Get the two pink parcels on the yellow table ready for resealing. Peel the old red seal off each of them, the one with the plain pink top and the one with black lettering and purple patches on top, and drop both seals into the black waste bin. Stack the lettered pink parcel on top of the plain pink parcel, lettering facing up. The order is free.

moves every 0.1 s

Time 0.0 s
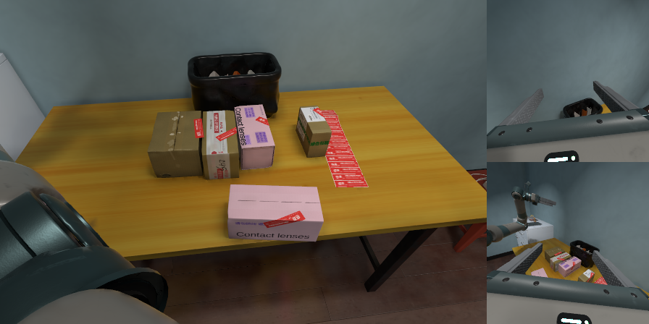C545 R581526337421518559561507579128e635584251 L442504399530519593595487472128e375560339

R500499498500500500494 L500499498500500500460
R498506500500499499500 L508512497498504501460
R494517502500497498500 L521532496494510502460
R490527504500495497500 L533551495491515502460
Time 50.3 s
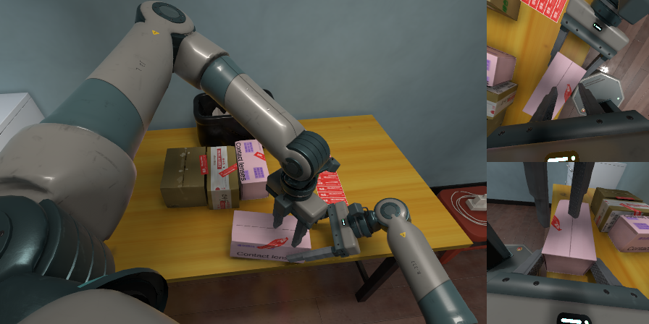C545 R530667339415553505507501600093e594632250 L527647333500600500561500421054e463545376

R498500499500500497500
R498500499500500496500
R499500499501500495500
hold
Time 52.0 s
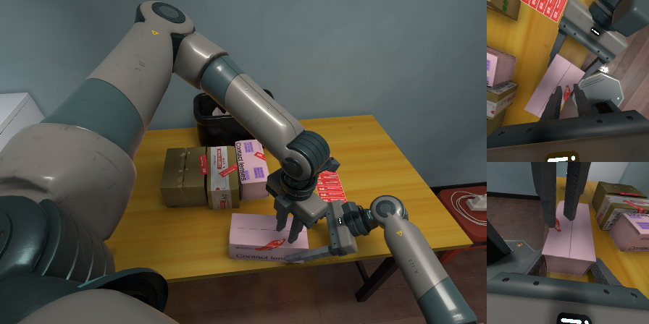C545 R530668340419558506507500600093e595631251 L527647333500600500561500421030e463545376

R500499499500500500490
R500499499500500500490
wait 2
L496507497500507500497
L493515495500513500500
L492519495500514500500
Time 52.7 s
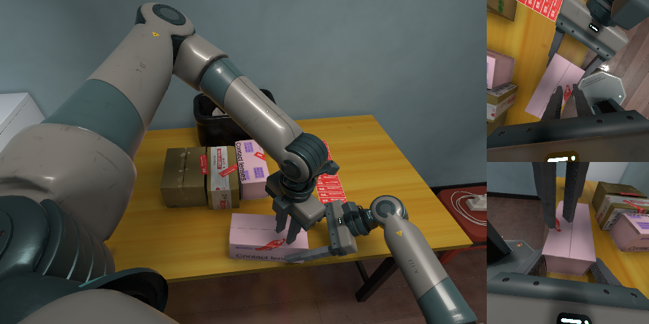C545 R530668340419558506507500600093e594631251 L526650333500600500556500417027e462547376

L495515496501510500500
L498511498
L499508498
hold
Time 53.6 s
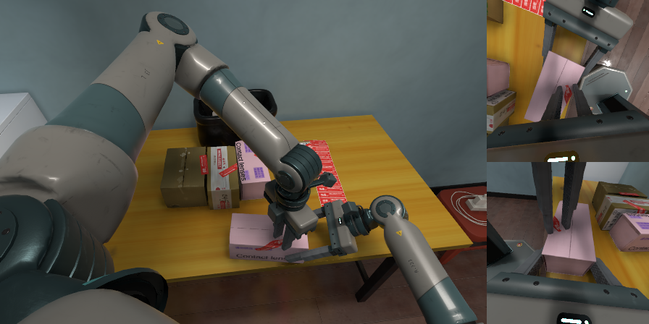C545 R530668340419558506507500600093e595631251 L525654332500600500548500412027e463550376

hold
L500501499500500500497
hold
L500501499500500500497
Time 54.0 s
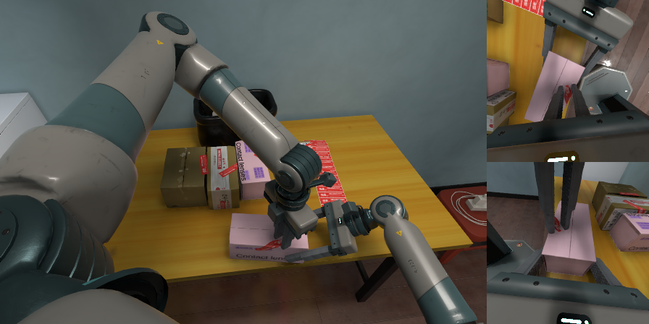C545 R530668340419558506507500600093e595631251 L525654332500600500548500412021e463550376

hold
L500501499500500500497
hold
R500501496496497499500 L500500497500500500497
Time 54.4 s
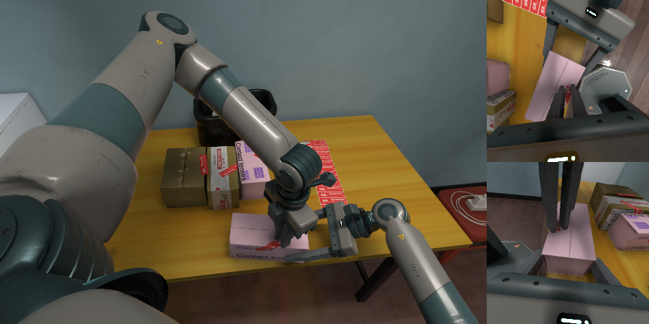C545 R530668340419558507508500600093e594632251 L525654332500600500548500412015e463550377

hold
L500499500500500500497
hold
L500499498500500500497
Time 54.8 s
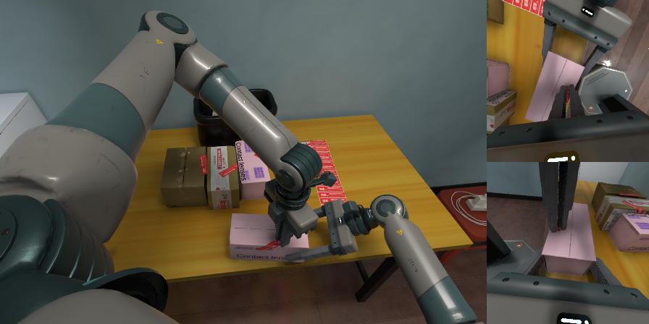C545 R530668340419558506507500600093e594631251 L525654332500600500548500412010e463549376

L500500498
L500501498500500500505
L500503499
hold
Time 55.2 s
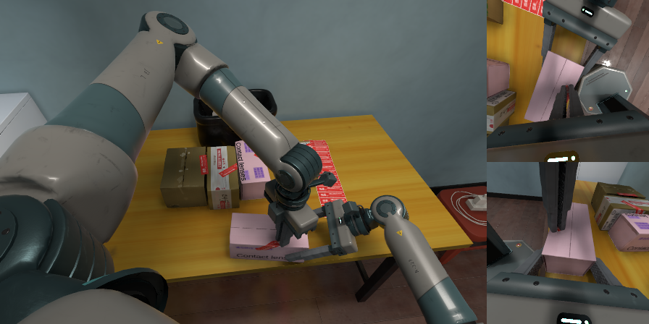C545 R530668340419558506507500600093e594631251 L525654332500600500548500412007e463550376

hold
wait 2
L500503499500500500497
hold
hold
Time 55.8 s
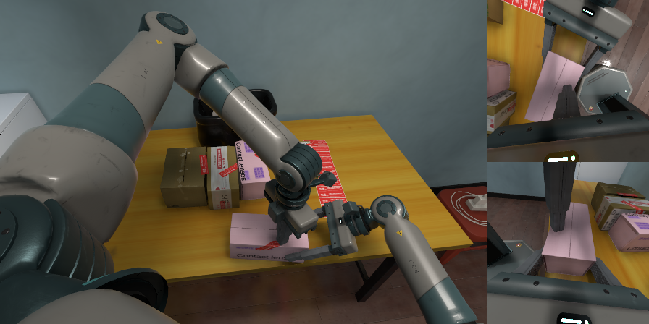C545 R530668340419558506507499600093e594631251 L525654332500600500548500412000e463550376

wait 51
L500499498
L500496497
hold
R500499499 L500496498
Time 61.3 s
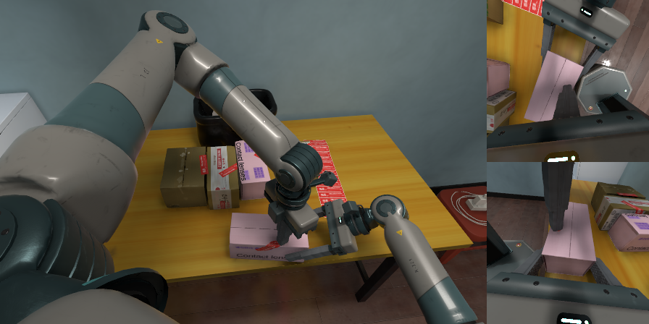C545 R530668340419558506507499600093e594631251 L525653332500600500548500412000e463549376

hold
hold
hold
L500499499501500500524
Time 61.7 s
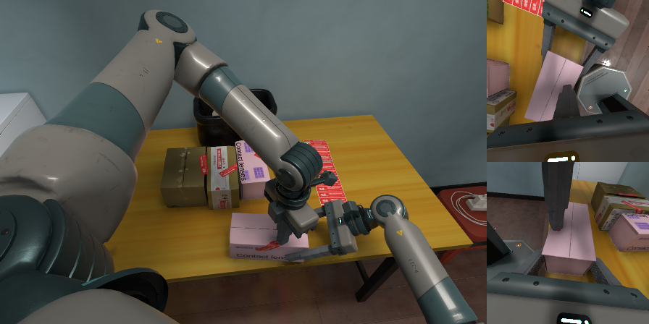C545 R530668340419558506507499600093e594631251 L525653332500600500548500412004e462549376

hold
L500499498
hold
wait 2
L503500500
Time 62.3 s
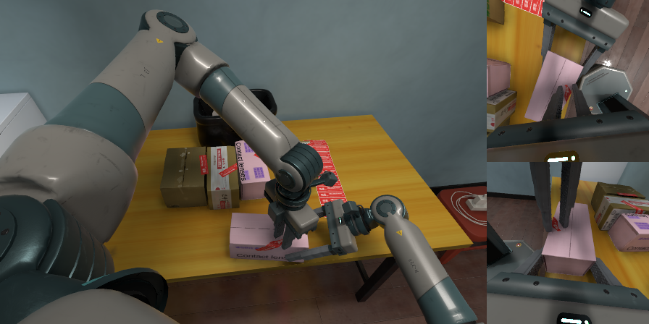C545 R530668340419558506507499600093e594631251 L525653332500600500548500412024e463549376

L506502502
L506504502
L503505500
L500504499
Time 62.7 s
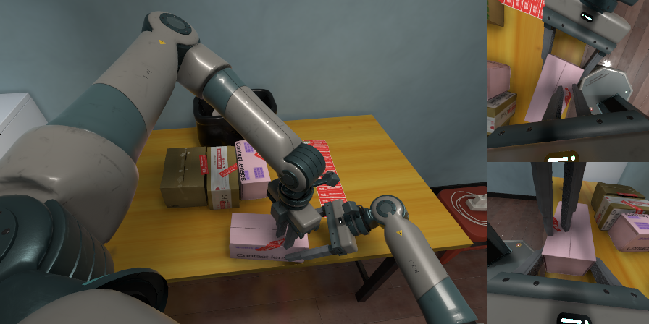C545 R530668340419558506507499600093e594631251 L527654333500600500548500412024e464550376

hold
hold
R500499499501500499508 L499502499500500500497
L499502499500500500496
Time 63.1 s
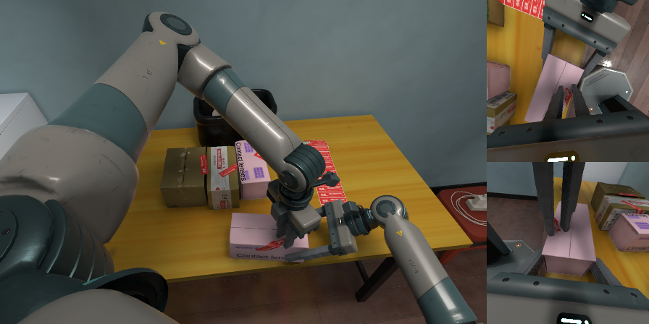C545 R530668340419558506507499600093e594631251 L527654333500600501548501412020e464550376

hold
L500502498499500500497
hold
L500502498500500500497
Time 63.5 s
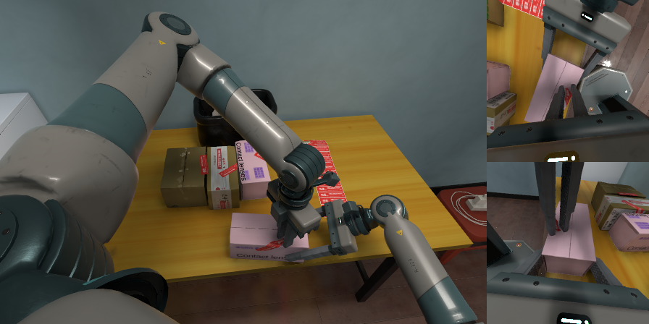C545 R530668340419558506507499600093e595631251 L526654333500600500548500412015e464550376

hold
L500502497500500500497
hold
L500502498
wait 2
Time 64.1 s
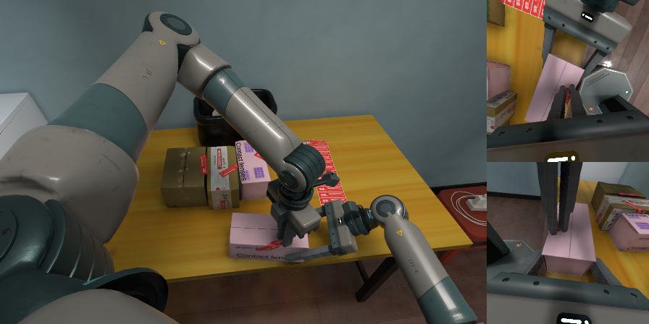C545 R530668340419558506507499600093e595631251 L526654333500600501548501412013e464550376

L500501498
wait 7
L500501498500500500497
L500501498500500500508
L501501498499500500508
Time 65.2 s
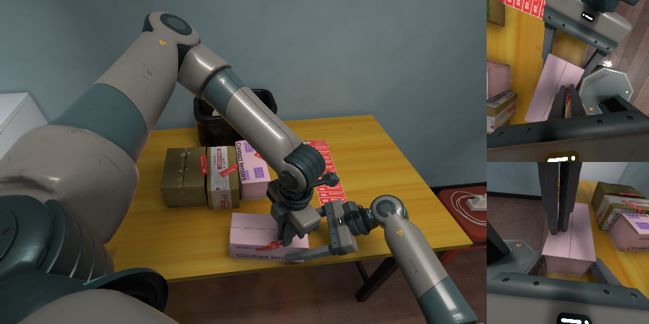C545 R530668340419558506507499600093e595631251 L526654333500600501548501412011e464550376

hold
hold
L501501498500500500508
hold
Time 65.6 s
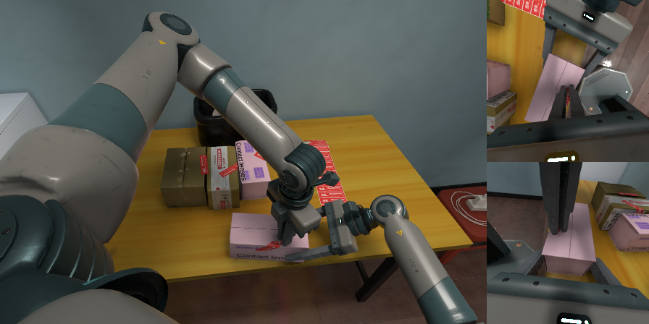C545 R530668340419558506507499600093e595631251 L526654333500600501548501413009e464550376

L501501497500501500508
hold
L501501498499500500508
hold
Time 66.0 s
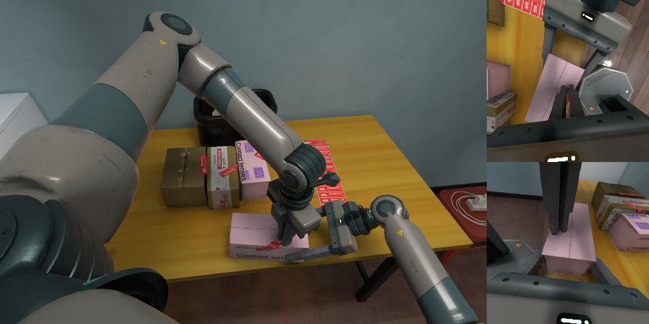C545 R530668340419558506507499600093e595631251 L526654333500600501548501412008e464550376

L500501498499500500508
hold
L500501497500500499508
hold
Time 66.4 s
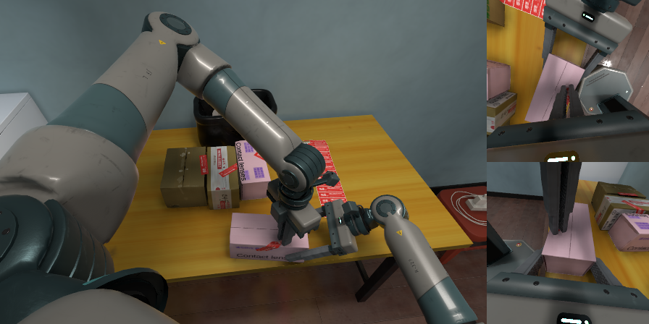C545 R530668340419558506507499600093e595631251 L526654333500600501548501412008e464550376

hold
hold
L501501498499500500507
hold
hold
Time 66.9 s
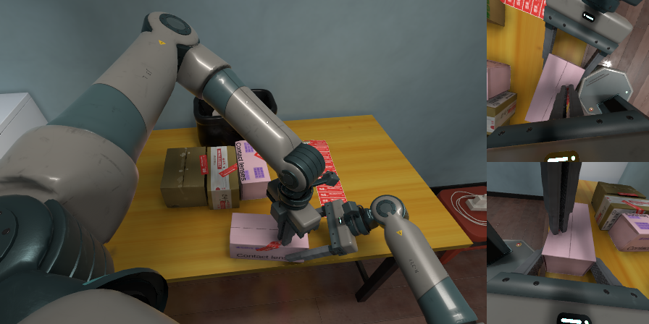C545 R530668340419558506507499600093e595631251 L526654333500600501548500412007e464550376

hold
hold
R500498499501501500506 L501501497500500500506
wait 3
R499499500 L500501498499501500506
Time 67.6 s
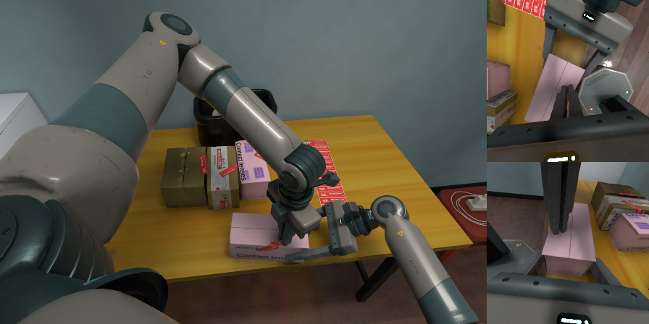C545 R530668340419558507507499600093e595632251 L526654333500600501548501413006e464550376

hold
L500501498499500500506
hold
hold
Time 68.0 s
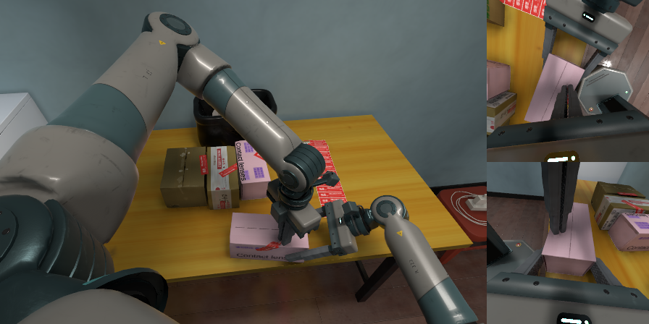C545 R530668340419558507508499600093e595631251 L526654333500600501549500413004e464550376

L500501498500500500506
hold
hold
hold
R500499499500500500506 L500499499500500500500
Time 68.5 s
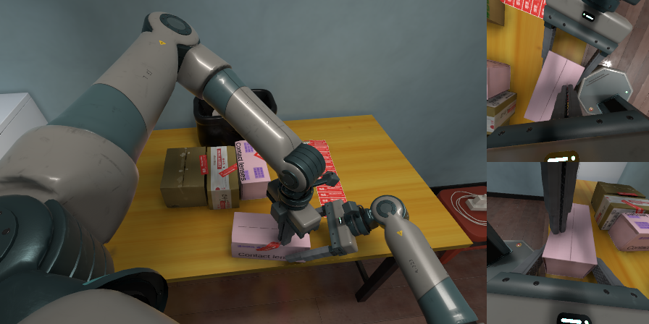C545 R530668340419558506507500600097e595631251 L526654333500600500548500413003e464550376

L500499499500500500506
R500499500
L501499499
L500499499500500500506
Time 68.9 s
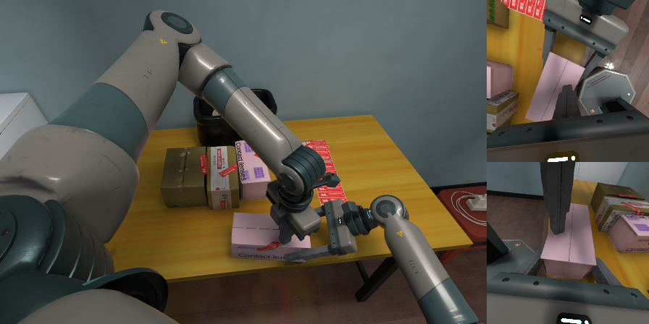C545 R529667340419559507507498600093e595632251 L526653332501600503548502412000e465549376

R502502498499500501506 L499503500496500502490
R502501500
R502500499500501500500
hold
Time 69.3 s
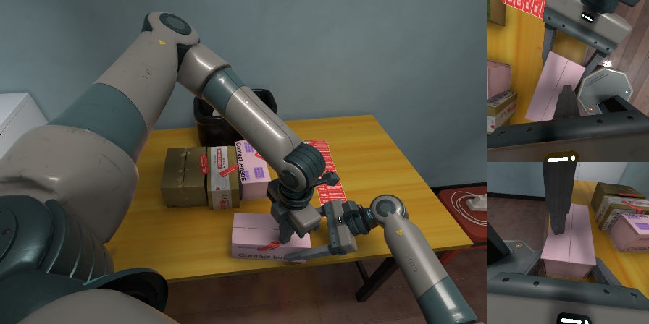C545 R529668340419558506507500600093e594631251 L526654333500600501549501413000e464550376

hold
L499498497499501501500
L497496495496502501500
L497494495496502501500
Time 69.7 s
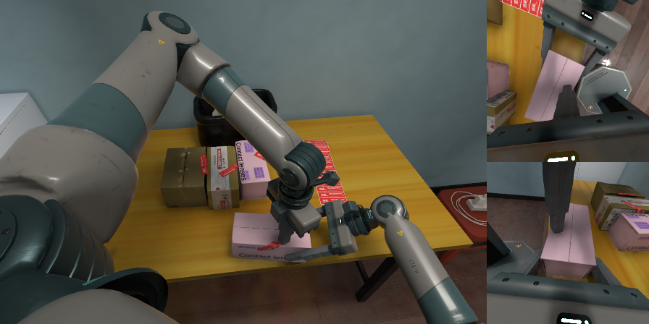C545 R530668340419558507508500600093e595631251 L526653332499600498547499412000e464549376

L498493496497501501500
hold
L499497498
hold
hold
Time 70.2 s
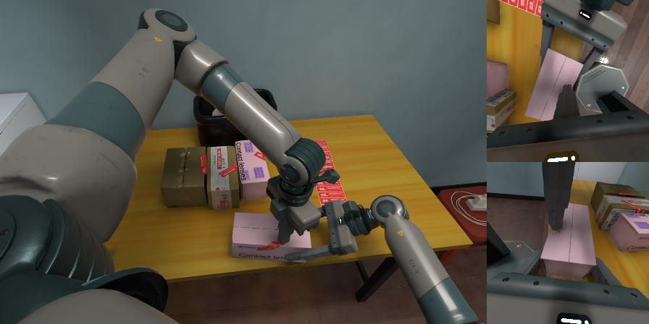C545 R530668340419558507508500600093e595631251 L525652332498600496547498412000e463548376

L500499499
L500499499500500500514
L502500501502499499500
L504501503504499498500
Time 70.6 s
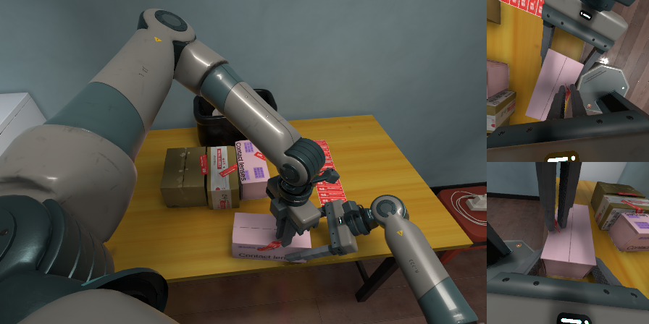C545 R530668340419558506508500600093e595631251 L525652332499600497547498412014e462548376

L504501503
L503500501502499499500
hold
hold
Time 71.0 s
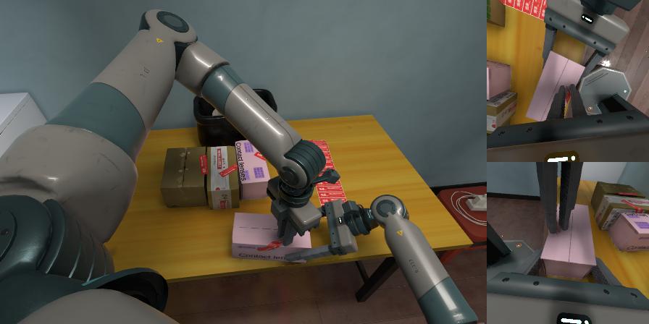C545 R530668340419558506508500600093e595631251 L526653333500600500548500412014e463549376

L501500501501494500495
L503501502501488500500
L504502503500484500500
L504502502500484500500
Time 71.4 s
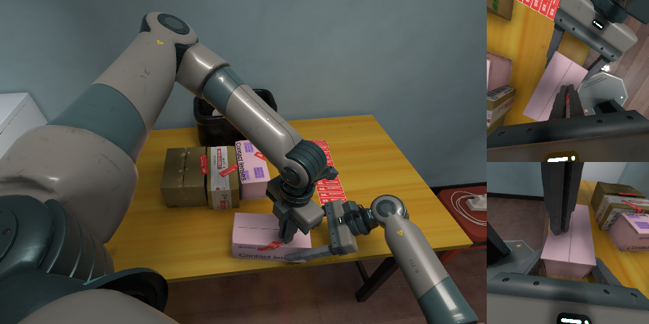C545 R530668340419558506508500600093e595631251 L527653334500600500559500420008e463550376

L502503501500489500500
L501504500
hold
hold
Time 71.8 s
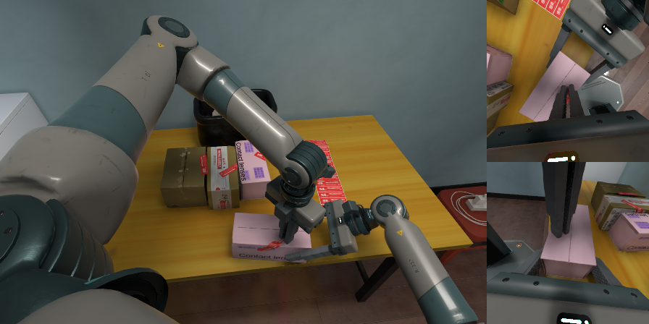C545 R530668340419558506508500600093e595631251 L528654334500600500565500424008e463551376

L500501499500500500497
L500500499
hold
L501500498500500500504
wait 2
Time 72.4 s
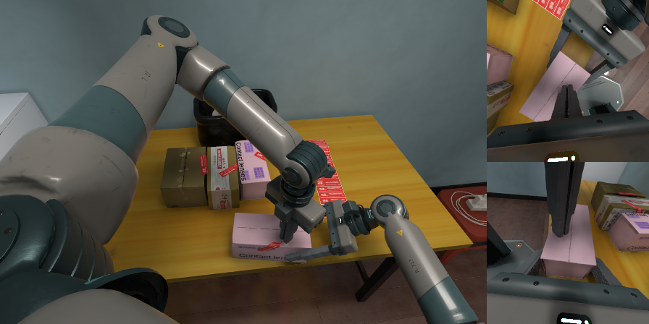C545 R530668340419558506508500600093e595631251 L528654334500600500565500424003e463551376

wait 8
L501500499500500500497
hold
hold
hold
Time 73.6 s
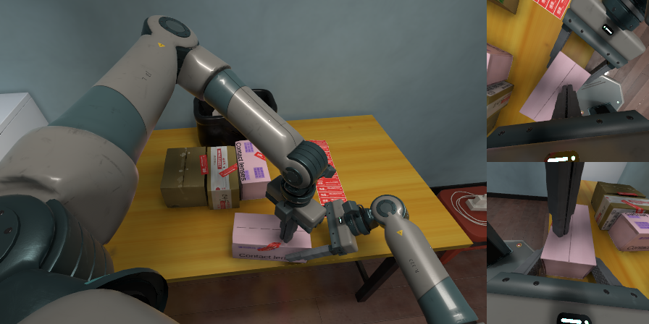C545 R530668340419558506508500600093e595631251 L528654334500600500565500424002e464551376

hold
L501500498500500499507
hold
hold
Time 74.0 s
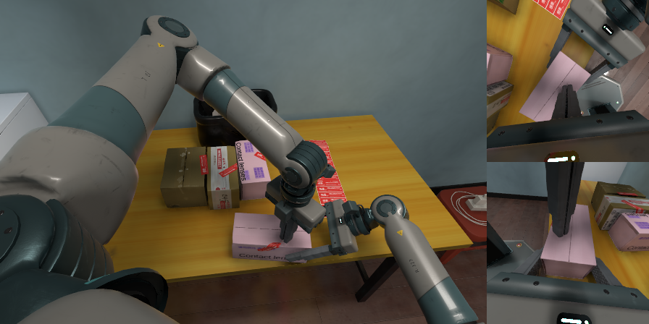C545 R530668340419558506508500600093e595631251 L528654334500600500565500424002e463551376

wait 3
L500499499
L500498499
L500497498
L500495498
L499494498
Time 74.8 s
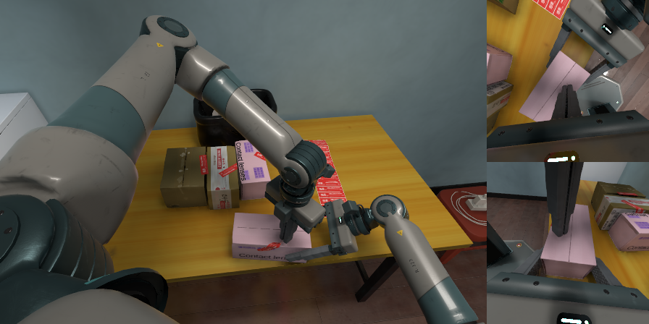C545 R530668340419558506508500600093e595631251 L528654334500600500565499424002e463551376

L498493497
L497493497
L496493496
L496493496
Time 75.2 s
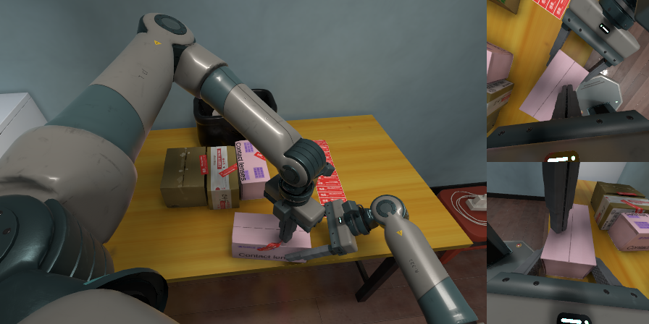C545 R530668340419558507508500600093e595631251 L527652333501600500565499424002e462550376

L496493496
L497494497
hold
L499498498
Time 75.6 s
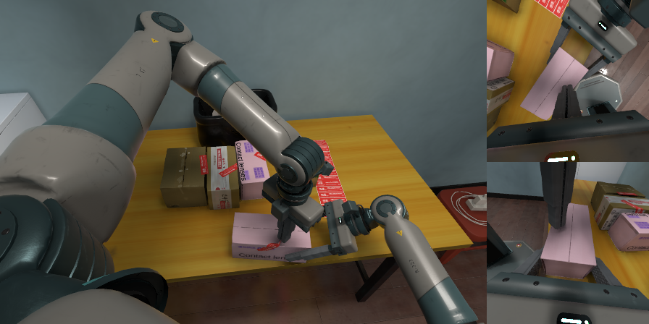C545 R530668340419558506508500600093e595631251 L526651333501600500565499424002e461549376

hold
L500498498
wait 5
L498496496
L496495493
L494494491
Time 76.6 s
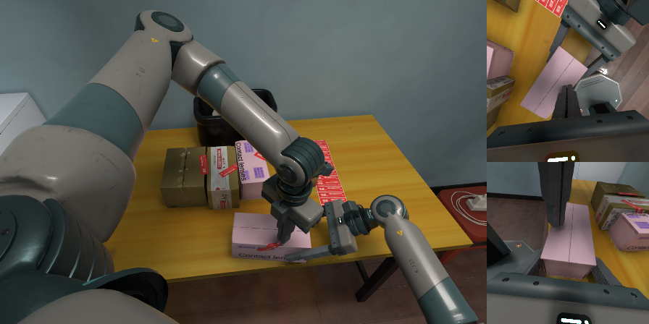C545 R530668340419558506508500600093e595631251 L525650331501600500565499424002e461549376

L493494491
L493494491
L493494490500500501500
L493494490
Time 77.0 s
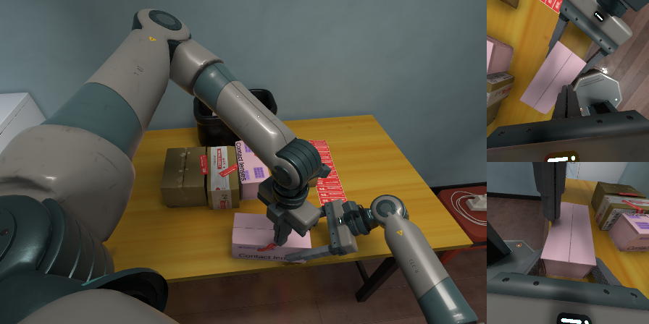C545 R530668340419558506507500600093e595631251 L523648329500600500565500424002e460548376

L493495490e501496500
L493495490e500495500
L493495489499500501500
L492496488
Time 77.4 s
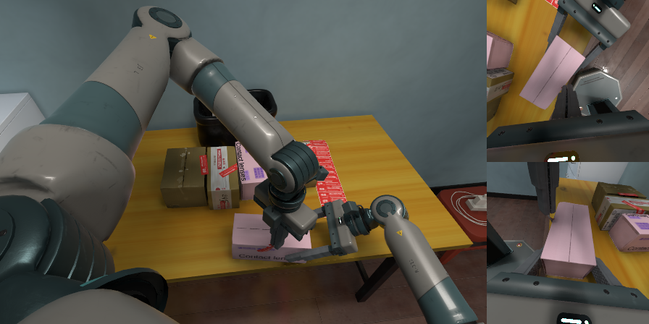C545 R530668340419558506507500600093e595631251 L521647327500600500565500424002e461547376

L491496488498500501500
L491496489499500501500
L491496489499500502500
L492496488498500502500
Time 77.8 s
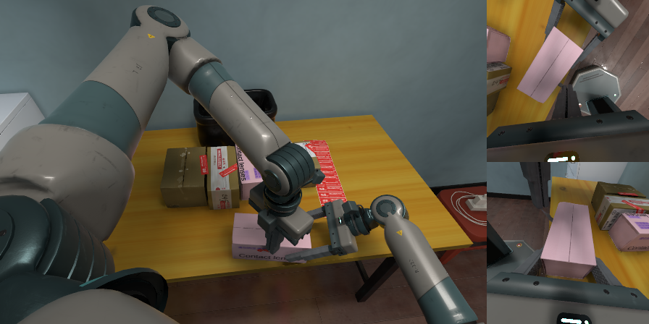C545 R530668340419558506507500600093e595631251 L517646323499600499565500424002e460547376

L492495488498500503500
L491493488497500503500
L491491488496500504500
L491489489496500505500
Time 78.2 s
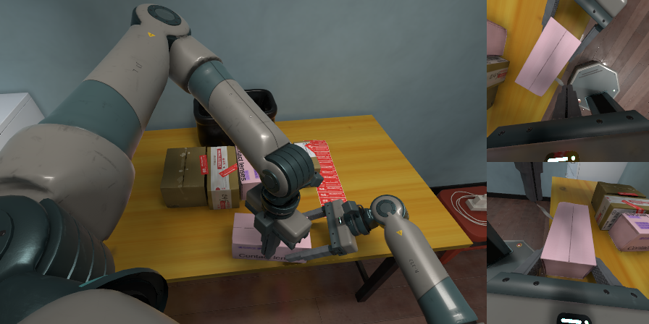C545 R530668340419558506507500600093e595631251 L514645320496600496565500424002e460546376

L493486491496500505500
L495479495497500504500
L497471500
L499466503498500501500
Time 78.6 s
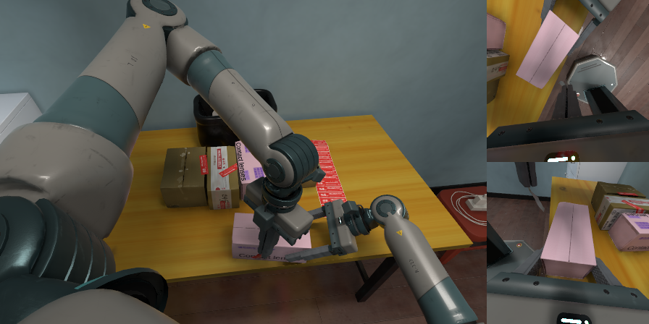C545 R530668340419558506508500600093e595631251 L512638318490599492565500424002e459542376

L500466505499500501500
L501476503
L500487501
L500496499
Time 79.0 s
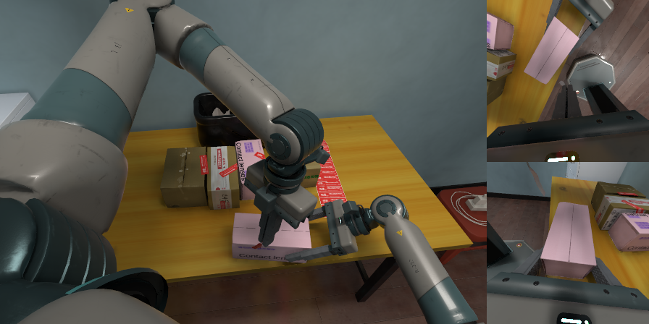C545 R530668340419558506508500600093e595631251 L512629319490599491565500424002e456536375

hold
hold
R500500499501500500519 L503491519502499499500e486493499
L505484540503497498500e472488497
L506478557504496498500e463486496
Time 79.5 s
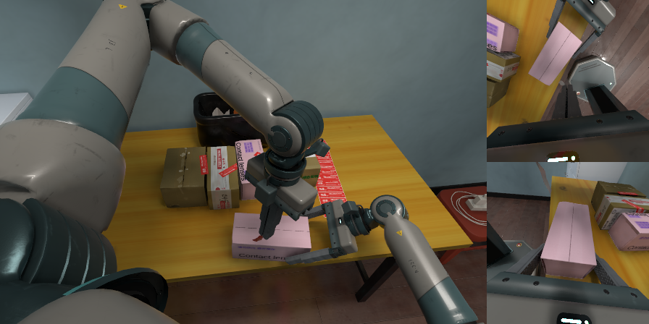C545 R530668340419559506508500600112e594631251 L513627325491599492566500425002e452534375

R500495499 L504479560505495498500e464489496
R503477499 L502481562508493497500e468492495
R507457499 L500483563511491495500e469494494
R509443499 L497486564513490494500
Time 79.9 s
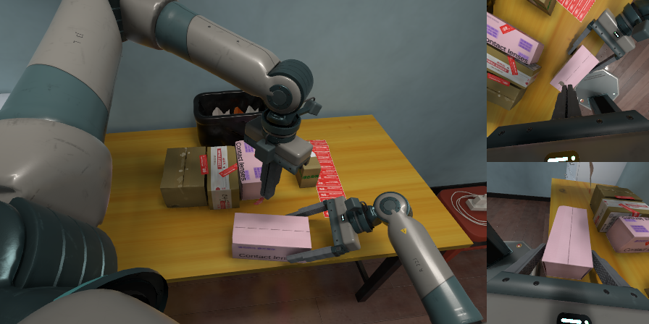C545 R531662340419558507508499600112e597630251 L514620346495600499572503430002e440530373

R508440500 L495488565513489494500
R503449506499503500500 L493490566513489494500
R497460514499508499500 L493490567513488494500
R491476522498514497500 L493489567514489494500
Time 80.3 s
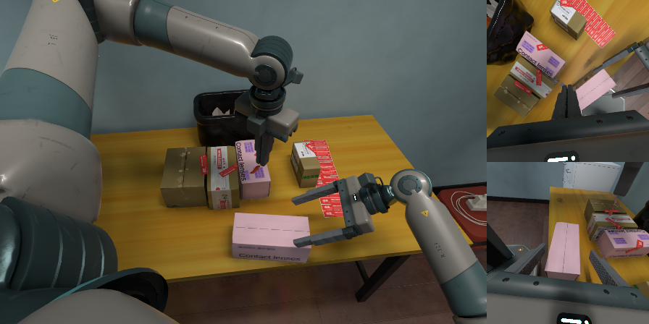C545 R532644342420559509511500599112e602624254 L512617369502599512581506441002e429531371

R487485527497518496500 L494489566514488494500e481501495
R484492531496521496500 L494488566514489494500
R483495534496522495500e483500513 L494489566513489493500
R483497535497523495500 L493489566513489493500
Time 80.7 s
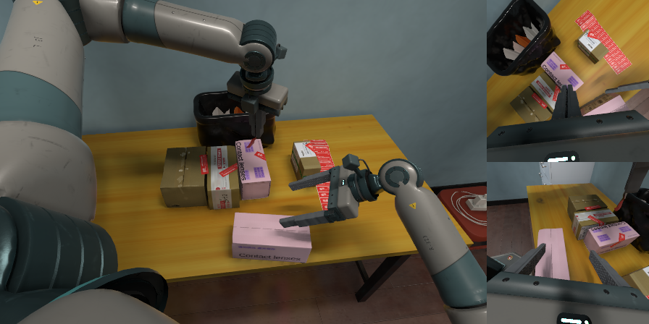C545 R527640353427564524534503594112e599623258 L510613393506596528588508454002e422532369

R483497535497522495500 L493490566513488494500
R483497534497522495500 L494492566513489494500
R483497534497522495500 L496494566513489494500
R484497534497523494500 L496496567512490494500e505506503
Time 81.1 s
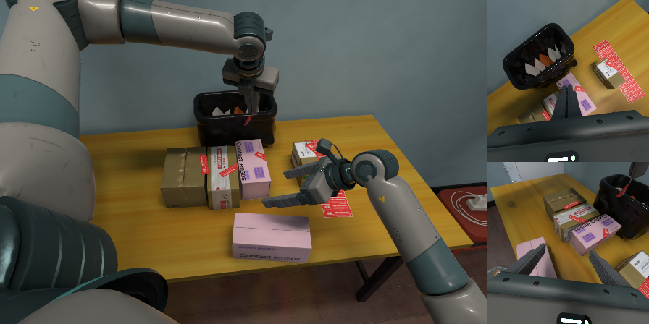C545 R522640365440570539557504582112e591622264 L508610416508591541594506467002e421534369

R483497534497523494500 L496497566512490494500e509505504
R484496534497523494500 L496498566512490495500
R484497533497523495500 L496500563512490495500
R484497532497523495500e469481527 L497505557511492495500
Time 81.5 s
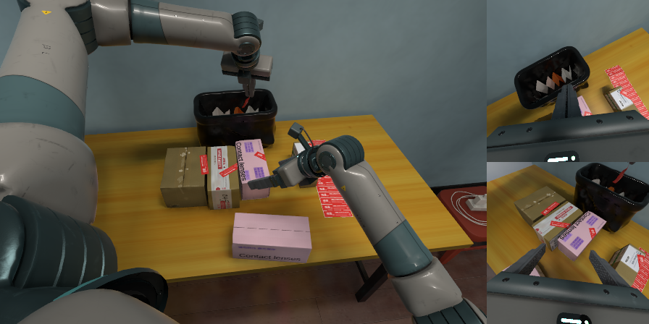C545 R517640376454574549575503566112e581619272 L507610436508585552597504478002e424536370

R484498532497522495500e475472530 L498511550510493495500
R485500530497520495500e478466531 L499519543508494496500
R487504530498517495500e478466529 L499522536507495497500
R488513528498512497500e481468525 L501516523505496498500
